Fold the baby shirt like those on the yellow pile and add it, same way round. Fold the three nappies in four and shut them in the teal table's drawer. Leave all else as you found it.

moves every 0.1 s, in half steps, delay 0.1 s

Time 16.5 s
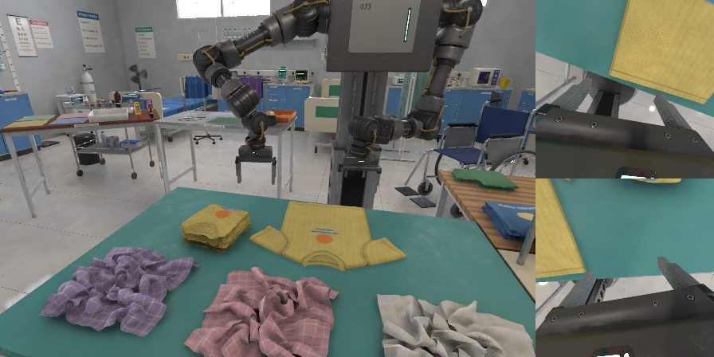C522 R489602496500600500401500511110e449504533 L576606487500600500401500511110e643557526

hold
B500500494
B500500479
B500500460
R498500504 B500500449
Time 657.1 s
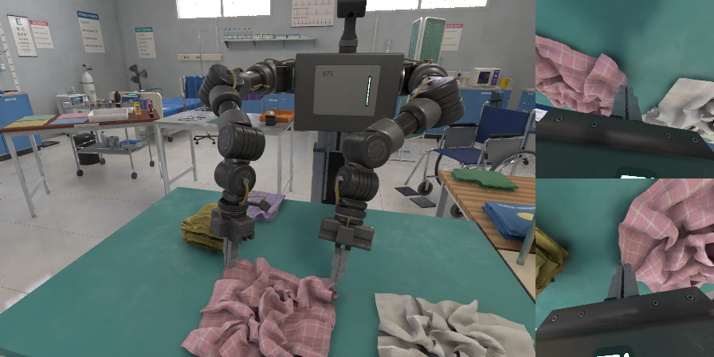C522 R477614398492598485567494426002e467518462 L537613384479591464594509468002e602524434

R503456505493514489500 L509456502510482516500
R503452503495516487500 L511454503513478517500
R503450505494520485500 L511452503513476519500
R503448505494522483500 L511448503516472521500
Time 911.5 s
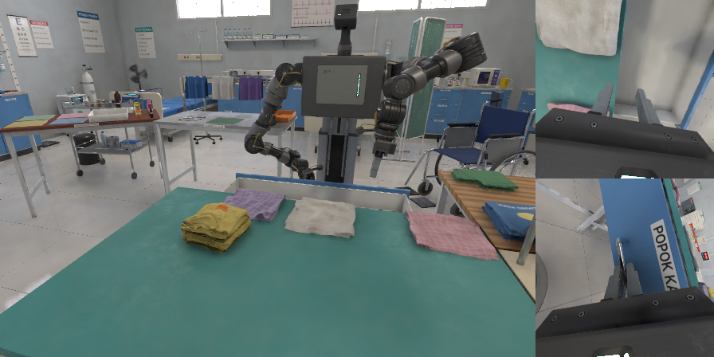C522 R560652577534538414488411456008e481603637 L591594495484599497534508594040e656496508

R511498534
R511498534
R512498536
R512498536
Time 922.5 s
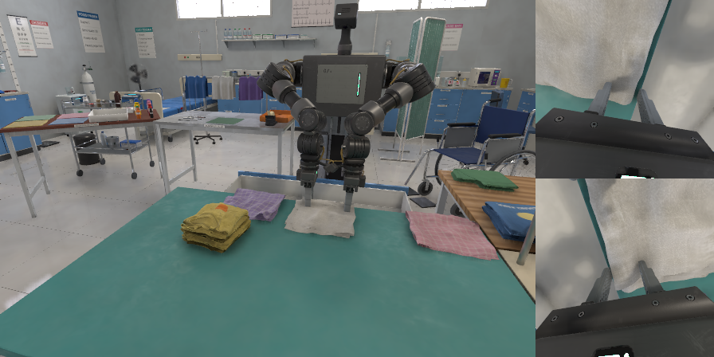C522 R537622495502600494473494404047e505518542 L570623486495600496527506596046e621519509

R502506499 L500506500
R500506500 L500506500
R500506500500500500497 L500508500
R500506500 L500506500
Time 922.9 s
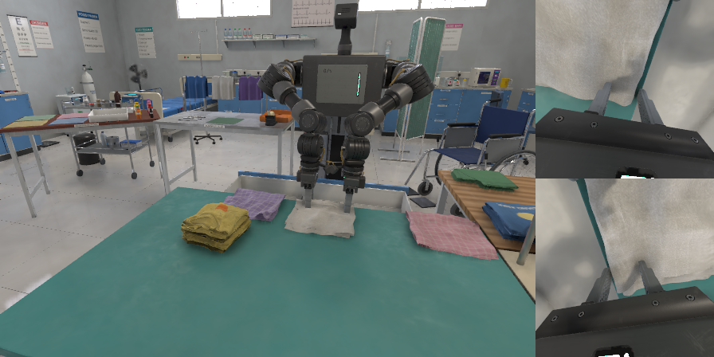C522 R537623495502600494473494404047e506519542 L570623486495600496527506596046e620520510

R500506500500500500493 L500506500500500500497
hold
R499504496500500500495 L499506498500500500494
hold
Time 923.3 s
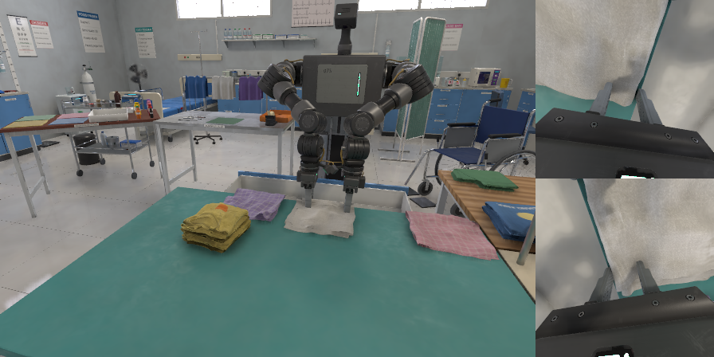C522 R538623496502600494473494404041e506520542 L570623487495600496527505596044e620520510

R499506498
hold
R499506498500500500496 L499506496500500500494
hold
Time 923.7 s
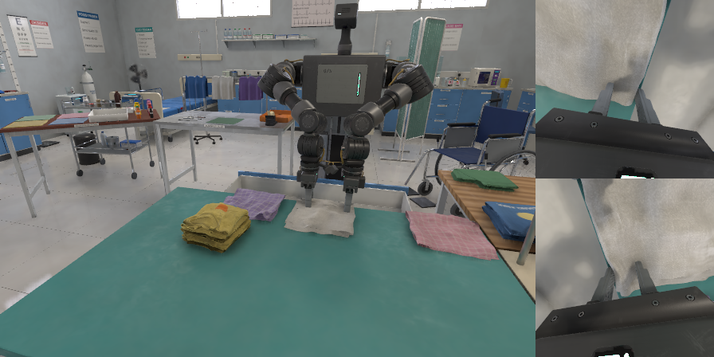C522 R538623496502600494473495404033e506520542 L570623487496600496527505596034e620520510

R499506496
hold
R499506496500500500495 L499506498499500503496
hold
L499506498
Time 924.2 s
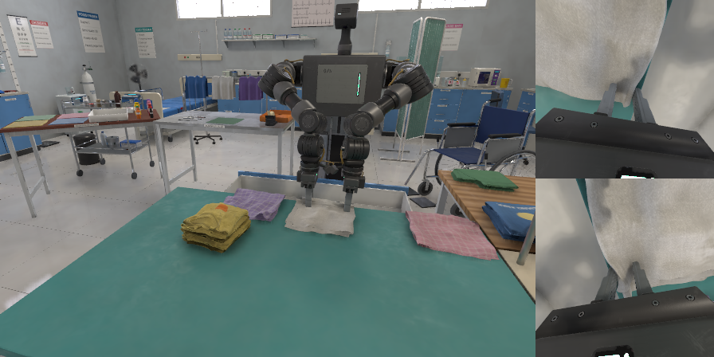C522 R537623495502600494473494404028e506520542 L570623487496600496527505596030e620520510

hold
R500504500500500500496 L499506498500500500496
hold
R500506500
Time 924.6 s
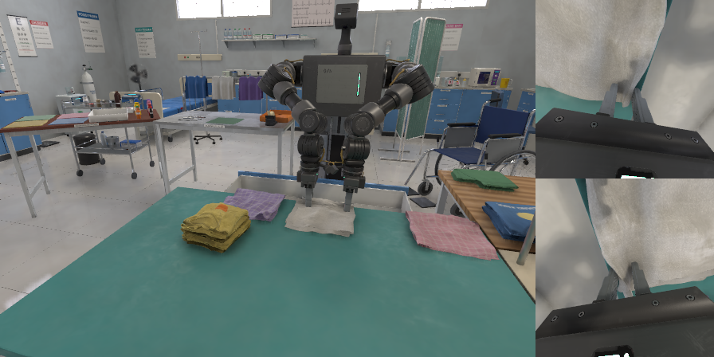C522 R537623495502600493473494404024e506520542 L570623486495600496527506596026e621520509

hold
R499506498502500499495 L499506498502500499495
hold
hold
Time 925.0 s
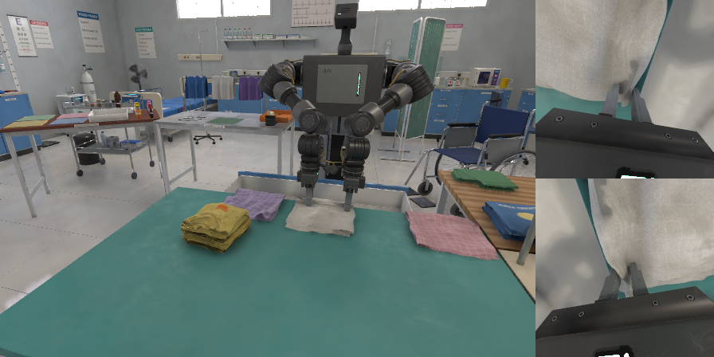C522 R538623495502600494473494404020e506520542 L569623486495600496527505596021e620520510

L500508500500500500500
R500506500500500500495 L500508500500500500495
L500506500
hold
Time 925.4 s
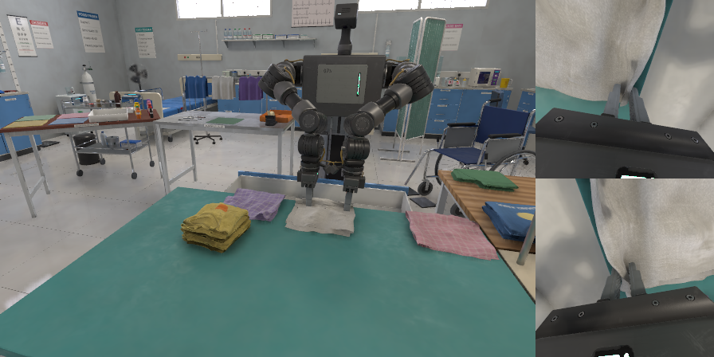C522 R538623495502600493473494404016e506520542 L569623486495600495527506596017e620520510

hold
R497506499502500499496 L500508500502500499495
hold
L502506499
R497506499500500500500
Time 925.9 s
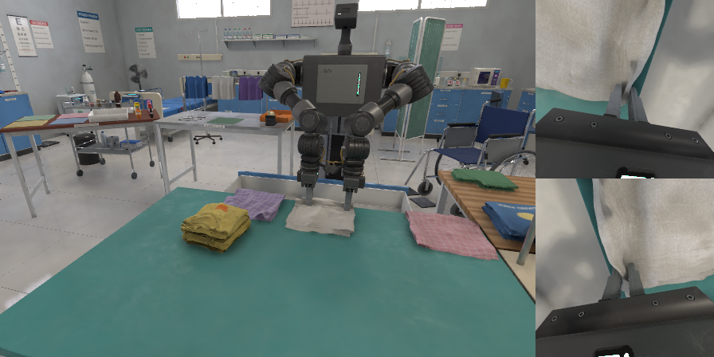C522 R538623495502600494473494404013e506520542 L569623486495600496527505596013e620520510

R497506499500500500495 L500508500500500500496
hold
R498510501 L499506498
hold
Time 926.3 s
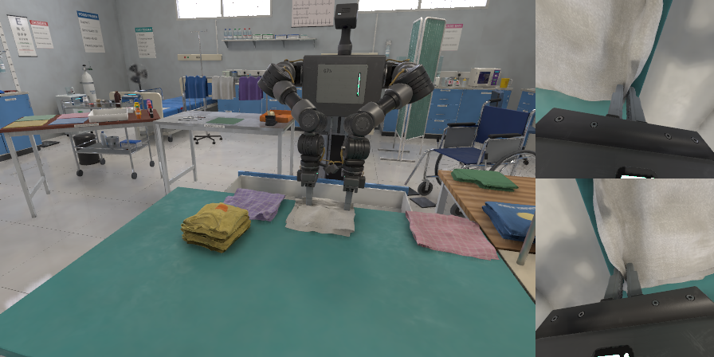C522 R538623495502600493473494404009e506519542 L570623487495600495527506596008e620520510

R498508501502500499497 L499506498502500499497
R498506501502500499504 L500508500
R499510503502500499508 L500508500500500500503
hold
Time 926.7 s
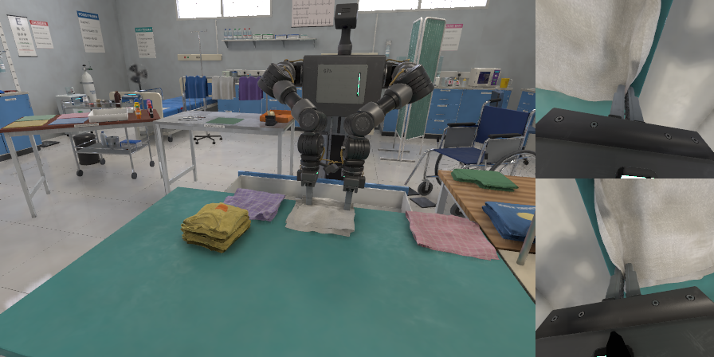C522 R538622495502600493473494404006e506519542 L570623486495600496527505596004e620520510

R499508503503500501490 L500506500500500500495
hold
hold
R499508503502500499500
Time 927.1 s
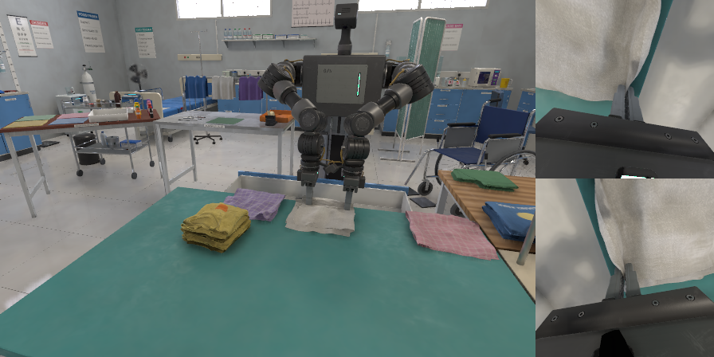C522 R538622495502600493473494404002e506519542 L570623487495600495527506596003e620520510

L499508498
hold
L499506498
hold
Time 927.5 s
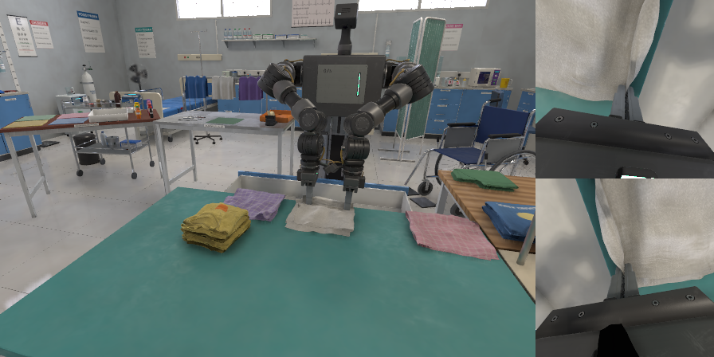C522 R538622495502600493473494404002e506519542 L569623486495600495527506596003e620520510

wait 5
R499502503497500499500 L500500500499500503500
R499494503495500497500 L500492500497500505500
R499484503492500496500 L500480500496500508500
R499474503491500497500 L502468499494500508500
R499468504489500498500 L503462501492500509500
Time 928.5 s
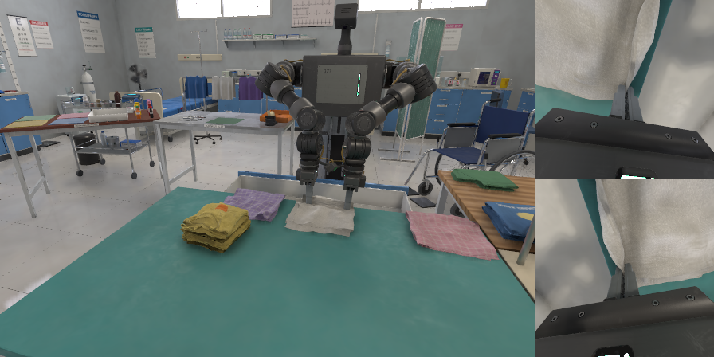C522 R537621495503600491473492404002e503518543 L569622486493600494527508596003e623519509

R501466504489500499500 L501462504490500508500
R502464506490500501500 L499460504491500505500
R502462506490500501500 L501460504491500503500
R501458508490500501500 L502458506492500503500
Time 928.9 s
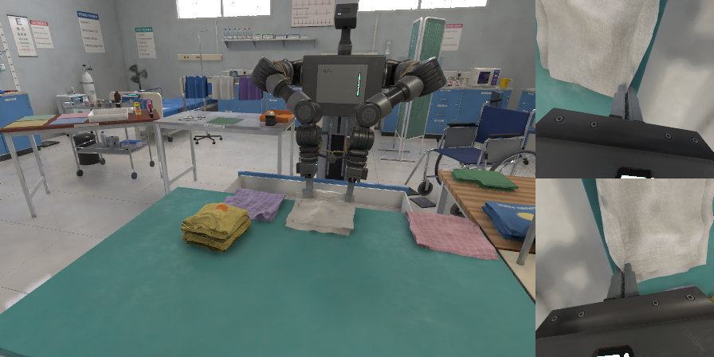C522 R538615496504599484473485405002e498513544 L570615487488599488526514595003e629513507

R502458512492500501500 L504456511491500503500
R504454513491500503500 L504454513491500503500
R505452515491500503500 L505452515491500503500
R503450516491502503500e494456508 L505452515492500503500e510458505
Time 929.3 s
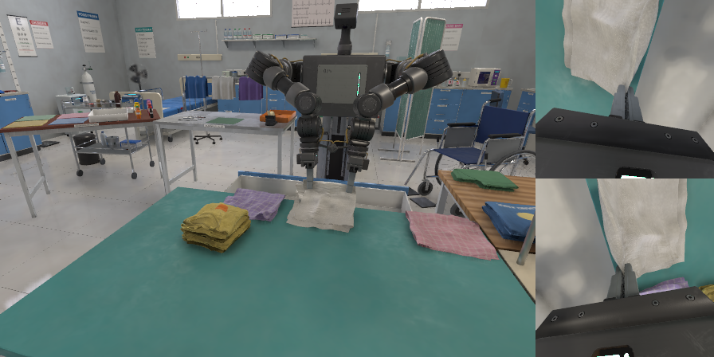C522 R538607498503597478473479406002e494507545 L570607488486597483526521594003e632507507

R504454518492502503500 L506454517492500501500
R506456519494500502500 L504456520492500501500
R506456519494500502500 L505458521
R506458523 L506460523496500501500
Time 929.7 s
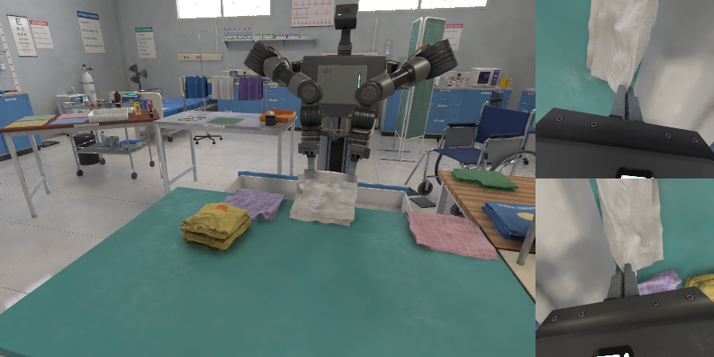C522 R539598501501596472473474407002e493499547 L571598491485596477525526593003e634500508

R507460527496500501500 L509460527496500501500
R510460535496500501500 L510460535496500501500
R512460540496500501500 L512458540496498501500
R512462542 L512462542
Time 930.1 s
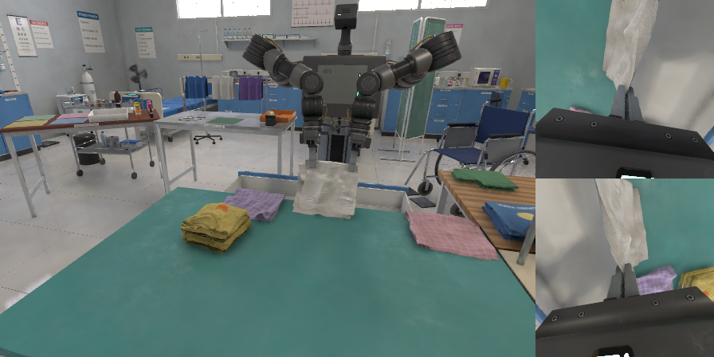C522 R540590506500595470473471408002e492493549 L572590496484595475525529592003e637494509

R511468539498500501500 L511466539498500501500
R508476531e505472509 L508476529
R505486521 L507486521
R503500514 L504500513
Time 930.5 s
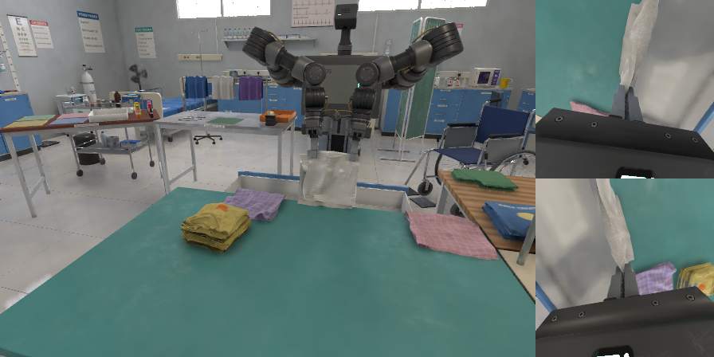C522 R542584513500595468473469409002e492488551 L574584504483595473525530592003e638489510

R502514506 L503514508e492502501
R501532504 L499532503
R500544500 L500546500
R500550500498500501500 L501552502
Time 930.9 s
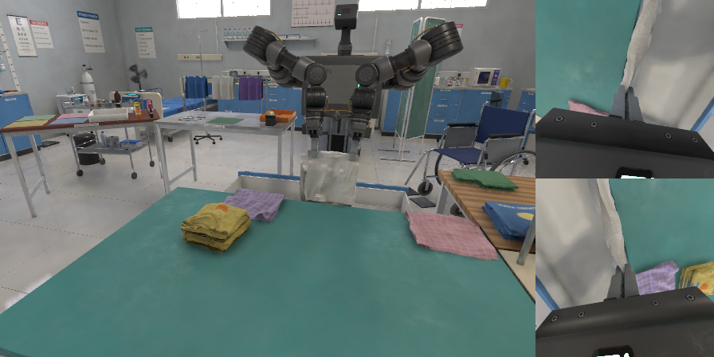C522 R543586515500595468473469409002e492488551 L575586505484595473525530592003e637489510

R500552500 L503552501498500501500
R501546502 L501546502
R501536502 L501536502
R501520502 L498520501
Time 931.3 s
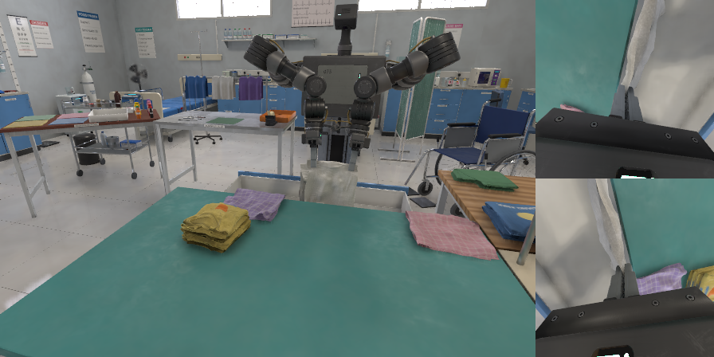C522 R543595515500595468473469409002e493496548 L575595506484595473525531592003e636497509

hold
R500502500 L500500500
hold
hold
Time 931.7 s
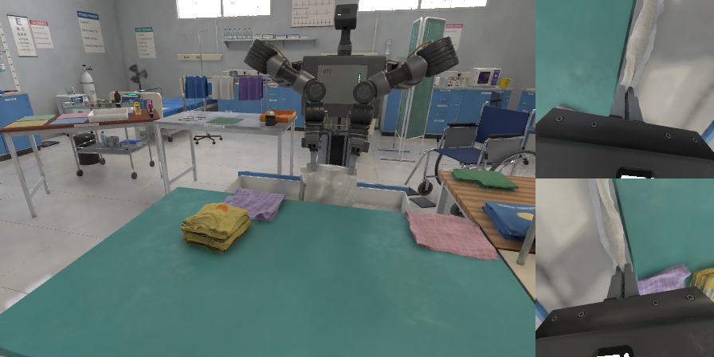C522 R543598515500595468473469409002e493498547 L575598506483595473525531592003e635499508

hold
hold
hold
hold
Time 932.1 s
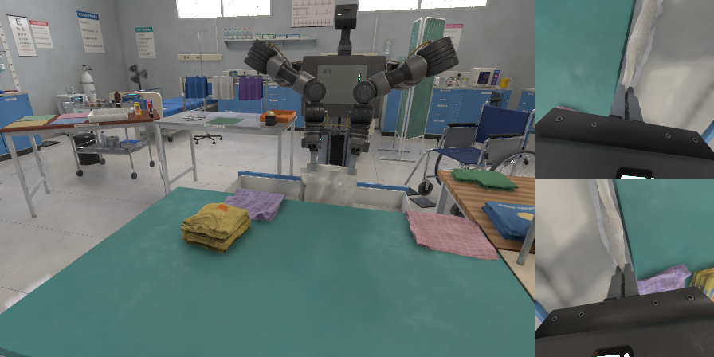C522 R543598515500595468473469409002e493498547 L575598506483595473525531592003e635499508

hold
hold
hold
hold
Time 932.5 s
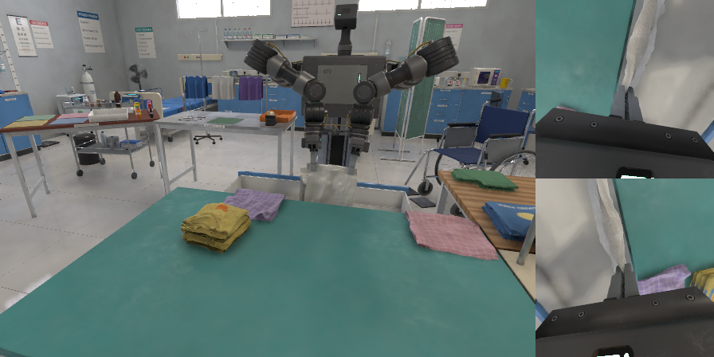C522 R543598515500595468473469409002e493498547 L575598506483595473525531592003e635499508

hold
hold
hold
hold
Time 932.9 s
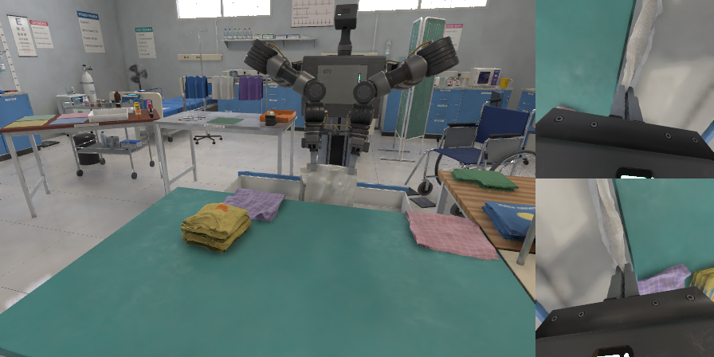C522 R543598515500595468473469409002e493498547 L575598506483595473525531592003e635499508

hold
hold
hold
R498504494 L498504494
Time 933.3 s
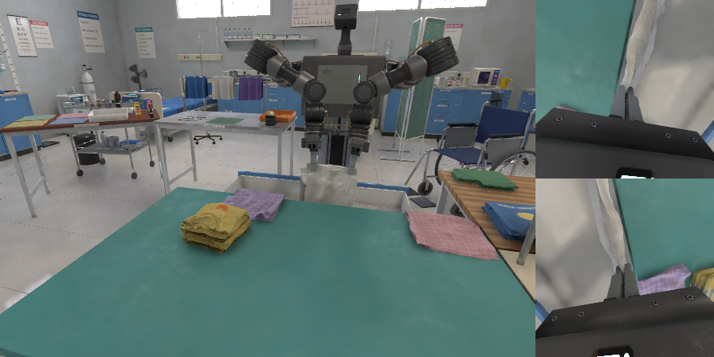C522 R543598515500595468473469409002e493498547 L575598506483595473525531592003e635499508

R494510487498500501500 L496510487498500501500
R491516480 L492518477
R489520474496500501500 L491522473496500501500
R490522472496500501500e503514497 L491524473496498501500
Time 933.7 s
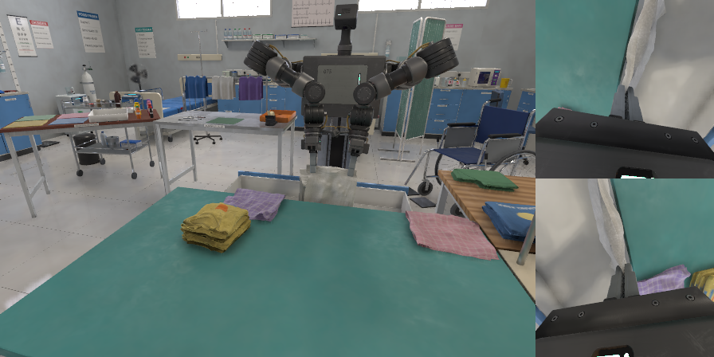C522 R542600513499594467473468409002e493500547 L574599503483595472525531592003e635500508

R491526473 L492524475496500501500
R494524481496500501500 L494524481496500501500e491516499
R496524487 L495524485
R497522492 L497524492
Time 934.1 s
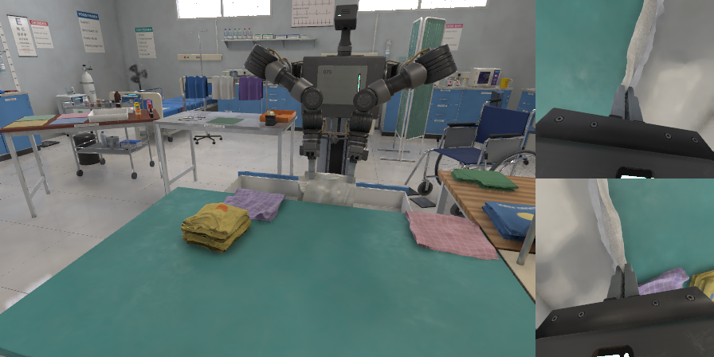C522 R540604508499594465473466410002e493503546 L573604499483594470524533591003e634505507

R499524496 L499524496
R500522500 L500522500
R500522500 L501522502
R501524502 L501522502
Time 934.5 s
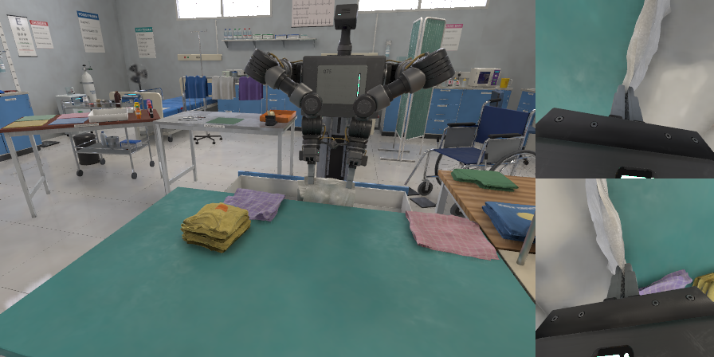C522 R540609507499594465473466410002e494507546 L572609498483594470524534591003e633508507

R501524502 L501522502
R499522504 L501524504
R501522510 L503522509
R504522520 L504522520
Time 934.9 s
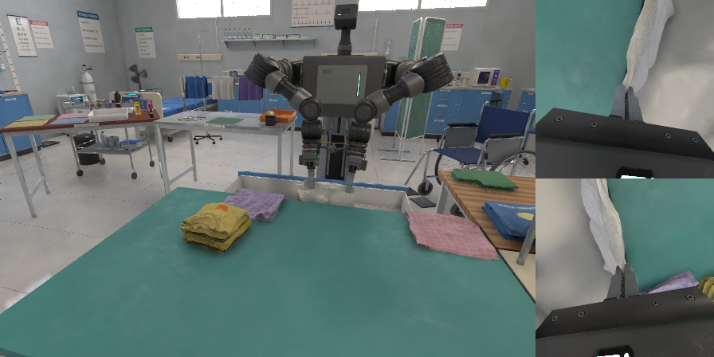C522 R540613507499594465474466410002e494510545 L572613498483594470524534591003e633511507

R508522529 L508522529
R510522535 L510522537
R512524540 L511522539
R512524540e511516496 L512524540e490516501
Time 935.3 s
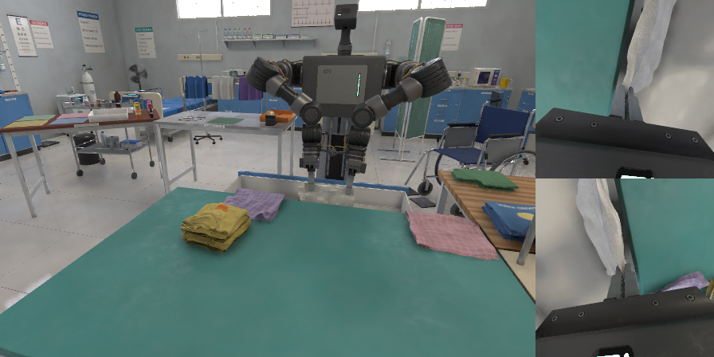C522 R541617512499594465474466410002e494514545 L574617503483594470524534591003e632515507

R512526540e511516496 L512528540e486520503
R512530540e511522496 L512530540e484522503
R512534540e511530494 L512532540
R512536540502500499500e511530496 L512536540502500499500
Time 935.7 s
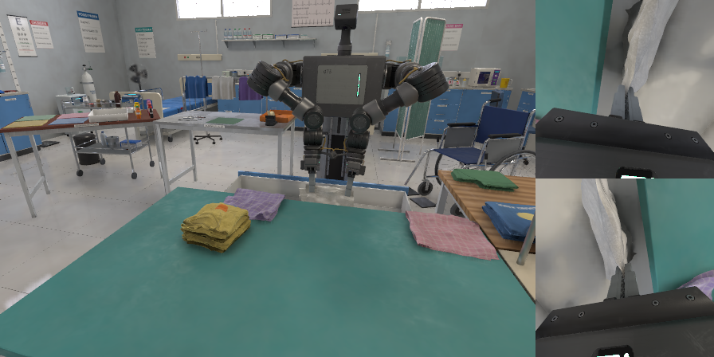C522 R543622519499594465473466410002e496518544 L576622510483594469524534591003e630519507

R512538540e510538499 L512538542
R512540542504500499500e501548502 L512540542504500499500
R513542544e496562506 L513542544
R512538542504500499500 L512538540504500499500e502550506
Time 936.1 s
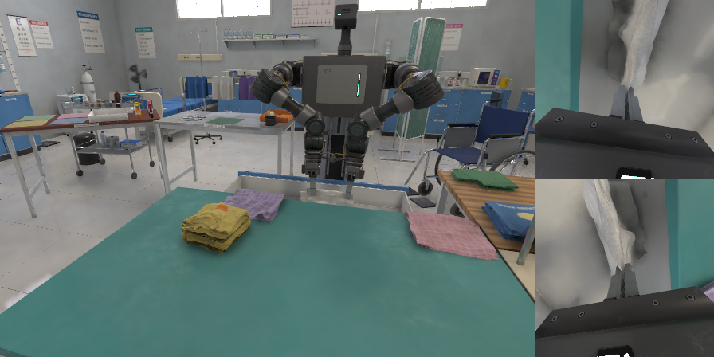C522 R546629527499594466473467409002e498525544 L578629518483594471524533591003e628525508

R510540541 L512540542e509564508
R511536539502500499500 L512538540504500499500
R511536539504500499500 L513536538
R511534539504500499500 L510534537504500499500
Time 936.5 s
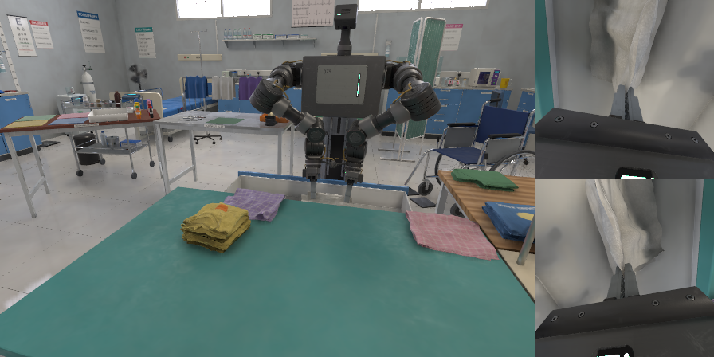C522 R548637535500595468473469409002e498534545 L580637526484595473525531592003e629535509

R508534537504500499500 L510534537504500499500
R510534537504500499500e502546512 L510534537504500499500
R509532533504500499500e493552517 L511532534504500499500
R508530531504500499500e493550517 L508528531504500499500e510540509
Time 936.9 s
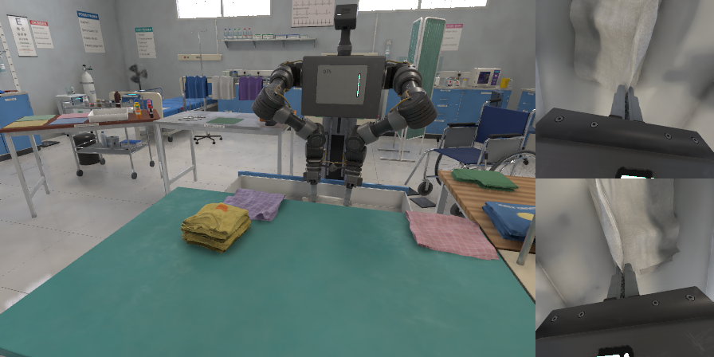C522 R550643542501595470473471408002e500541546 L582643532484596475525528593003e628542511

R508528529504500499500 L508528529504500499500e518548511
R506526525504500499500 L506526525504500499500e518544511
R508526523504500499500 L508526523504500499500e511534509
R507524521504500499500 L507524521504500499500e504524507
